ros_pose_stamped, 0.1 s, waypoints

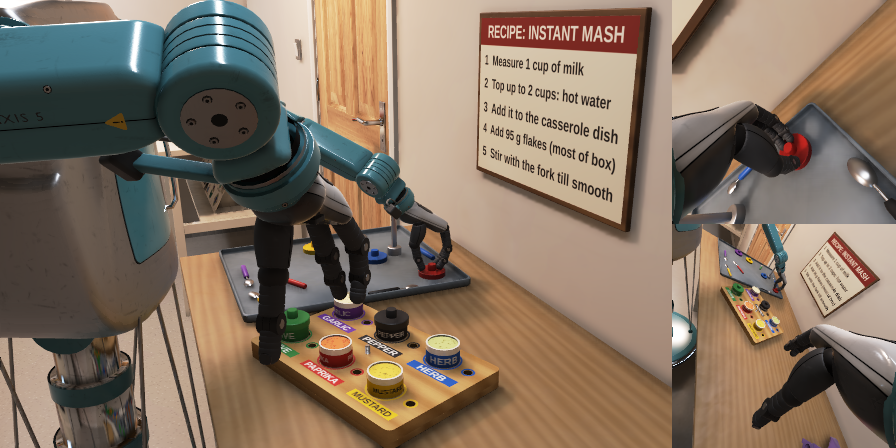R 375 -451 303, 0 0 -100, 50 87 0, 96, tips 15 -12 123, 21 106 124, 4 106 125. L 595 329 31, 0 0 -100, -96 -27 0, 20, tips 15 -29 125, 24 -65 125, 6 -63 125. Base. Camera 394 -923 530, 1 95 -31, 100 -2 -5
right_pose: {position: {x: 0.3751, y: -0.4511, z: 0.3028}, orientation: {x: 0.259, y: 0.966, z: 0.000, w: 0.002}}
right_gripper: {position: 0.0960}
right_thumb: {thumb_x: 0.0151, thumb_y: -0.0120, thumb_z: 0.1231}
right_index: {index_x: 0.0212, index_y: 0.1057, index_z: 0.1242}
right_middle: {middle_x: 0.0041, middle_y: 0.1063, middle_z: 0.1253}
left_pose: {position: {x: 0.5955, y: 0.3293, z: 0.0308}, orientation: {x: 0.796, y: -0.606, z: -0.002, w: 0.001}}
left_gripper: {position: 0.0200}
left_thumb: {thumb_x: 0.0149, thumb_y: -0.0288, thumb_z: 0.1246}
left_index: {index_x: 0.0241, index_y: -0.0645, index_z: 0.1251}
left_middle: {middle_x: 0.0062, middle_y: -0.0630, middle_z: 0.1255}
base: {forward: 0.0000, left: 0.0000, turn_left: 0.000}

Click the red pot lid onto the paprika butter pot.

right_pose: {position: {x: 0.3761, y: -0.4506, z: 0.3031}, orientation: {x: 0.262, y: 0.965, z: 0.000, w: 0.003}}
right_thumb: {thumb_x: 0.0150, thumb_y: -0.0120, thumb_z: 0.1231}
right_index: {index_x: 0.0212, index_y: 0.1056, index_z: 0.1243}
left_pose: {position: {x: 0.5957, y: 0.3299, z: 0.0307}, orientation: {x: 0.796, y: -0.605, z: 0.002, w: 0.000}}
left_gripper: {position: 0.0127}
left_thumb: {thumb_x: 0.0149, thumb_y: -0.0360, thumb_z: 0.1237}
left_index: {index_x: 0.0242, index_y: -0.0646, index_z: 0.1252}
left_middle: {middle_x: 0.0062, middle_y: -0.0620, middle_z: 0.1255}
base: {forward: 0.0003, left: -0.0005, turn_left: 0.000}
